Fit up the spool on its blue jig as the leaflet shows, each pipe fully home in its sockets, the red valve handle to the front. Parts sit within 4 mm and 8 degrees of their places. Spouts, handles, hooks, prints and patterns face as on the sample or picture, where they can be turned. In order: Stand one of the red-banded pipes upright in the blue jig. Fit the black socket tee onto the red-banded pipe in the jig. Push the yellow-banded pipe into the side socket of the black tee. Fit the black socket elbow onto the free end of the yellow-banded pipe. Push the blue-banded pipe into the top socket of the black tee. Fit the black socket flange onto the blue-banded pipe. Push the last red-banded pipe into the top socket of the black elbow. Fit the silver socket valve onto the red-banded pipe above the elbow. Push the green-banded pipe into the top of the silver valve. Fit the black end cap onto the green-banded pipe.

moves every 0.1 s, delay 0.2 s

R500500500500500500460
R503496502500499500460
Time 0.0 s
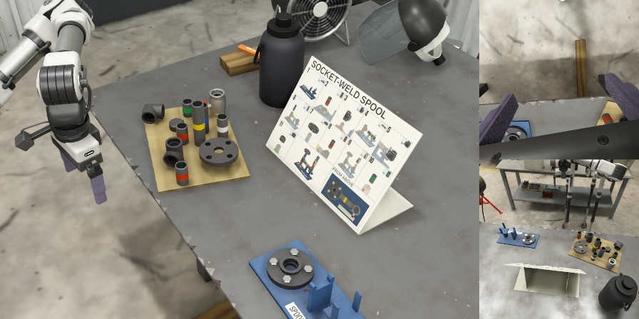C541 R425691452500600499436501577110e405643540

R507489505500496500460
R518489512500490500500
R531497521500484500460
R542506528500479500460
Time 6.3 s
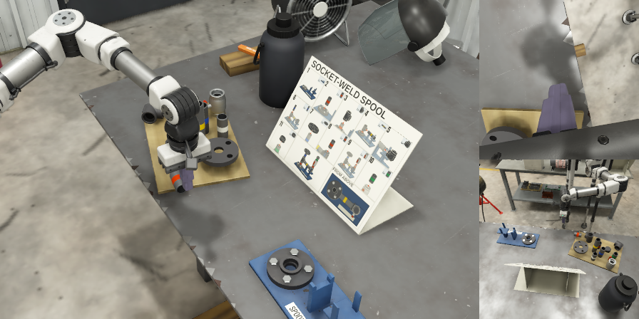C541 R470730490501600499413500451000e401660549

R490522533520506509540
R489524535522506510538
R490522533521506510500
R492517526516504508500
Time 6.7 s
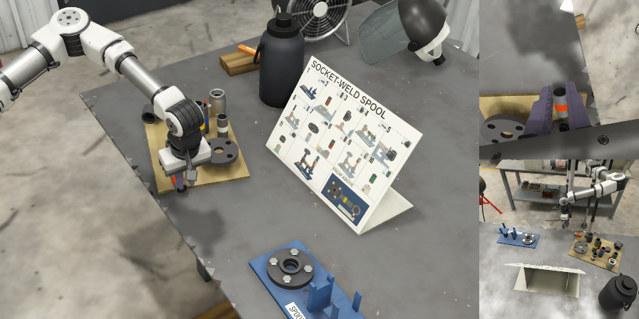C541 R467737500492597521410502457025e405658545

R495512518511503506500
R498506510
hold
R499500500501500500500
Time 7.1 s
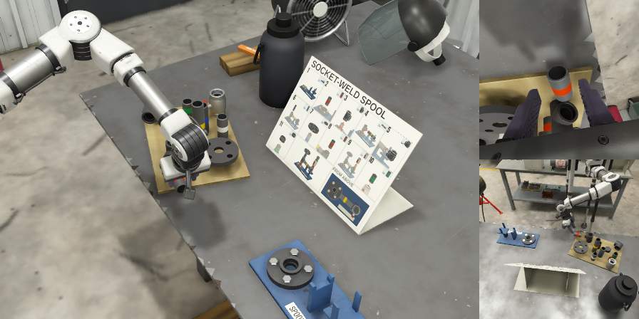C541 R463745512483588545407500464048e411658540

hold
R500500500500500500500
R500501501
R499507504
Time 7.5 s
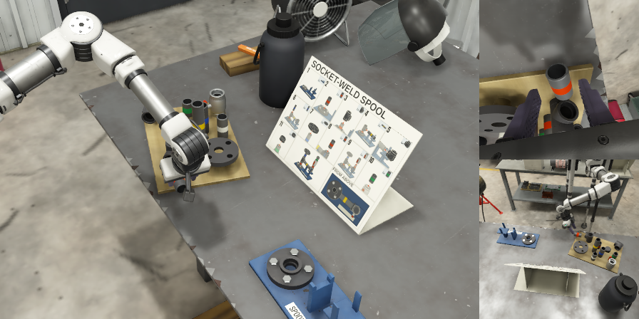C541 R463745512482587547407500464048e411658540

R497513507
R496517509500499500500
R496518509
R496517509
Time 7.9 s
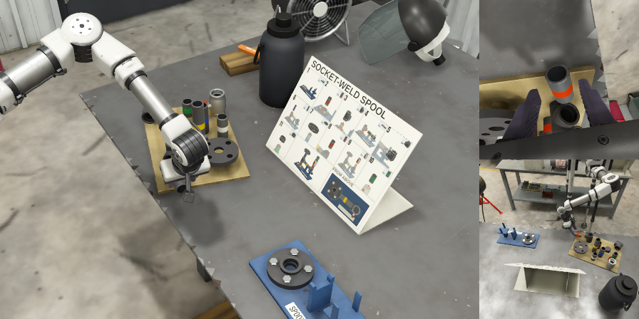C541 R463748514482587547407500464048e411659541

R497515508
R498509505
hold
hold
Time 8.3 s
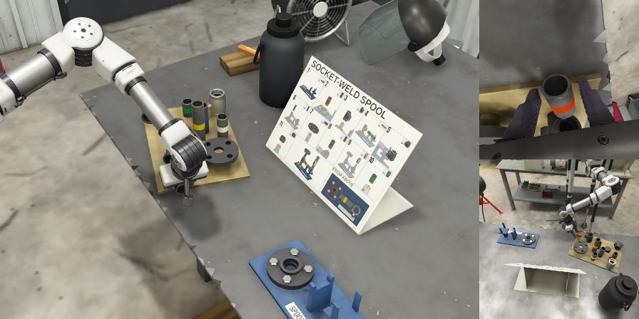C541 R461756518482587546407500464048e410663542

R500500500500500500460
R500500500500500500460
R500500500500500500460
hold
R500500500500500500460
R500500500500500500468
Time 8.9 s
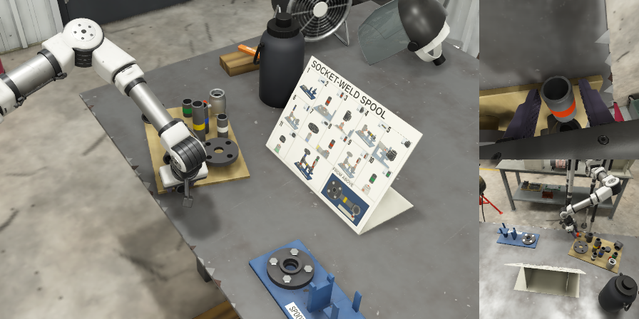C541 R461756519482587546407500464048e410663543

hold
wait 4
R501490499499500500500
R503479497498500498500
R511468490495499494500
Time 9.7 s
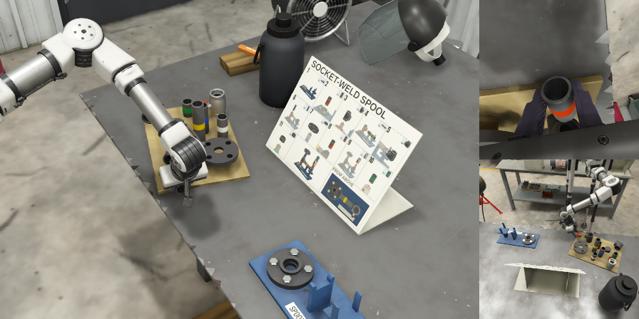C541 R461756519482587546407500464032e410663543

R520464480491497491500
R533468468485495485500
R544475457480494480500
R550482451477493478500
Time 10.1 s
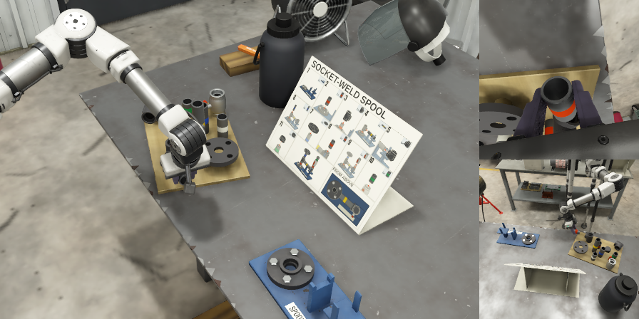C541 R465744514488591539408504462032e407657544

R552488449475493478500
R552491448473493478500
R552493448472493479500
R553494448472493480500
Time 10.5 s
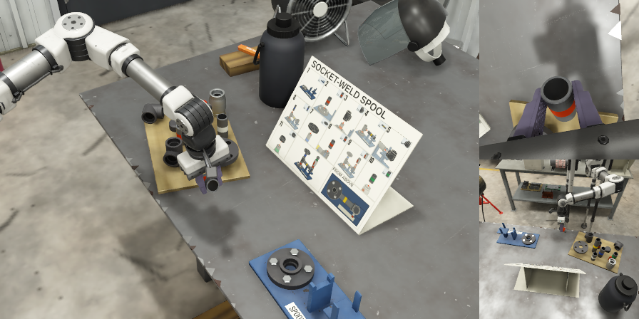C541 R486736494515599507416517449032e407662545

R552496448471493480500
R551498449471494481500
R550500450471495482500
R544505455473496485500
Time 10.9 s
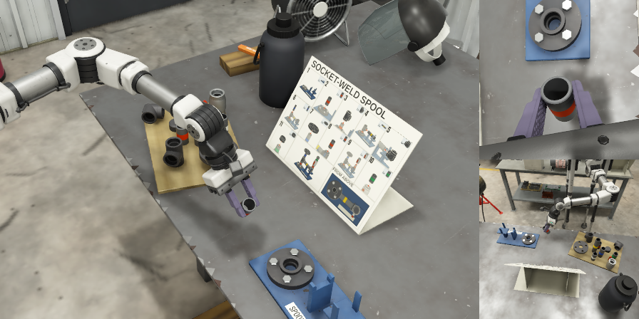C541 R509733471544585470427515433032e410678543

R536510463477497487500
R523514476485498491500
R511516487492499495500
R504510495
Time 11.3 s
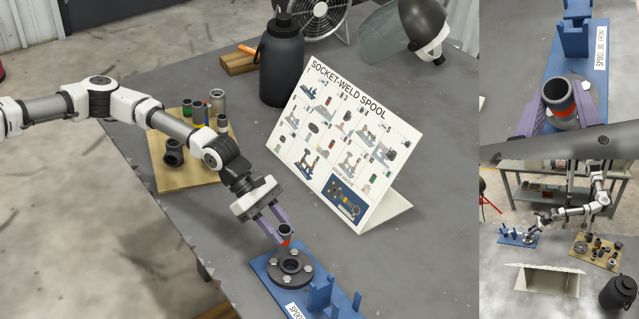C541 R528734452563556446433502425032e415699535

R501504498
hold
R499500500
hold
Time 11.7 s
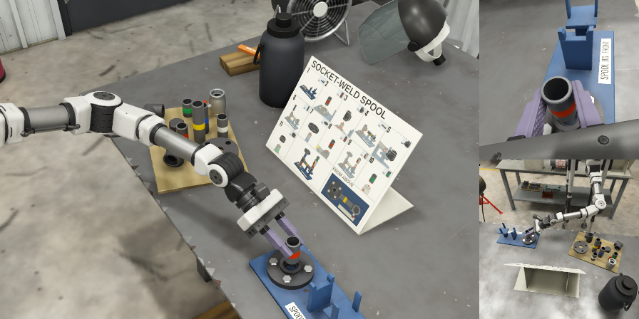C541 R531739449565549442434500425032e416705532

hold
R500501500
R500503499
R500505499
R500506500500500501500
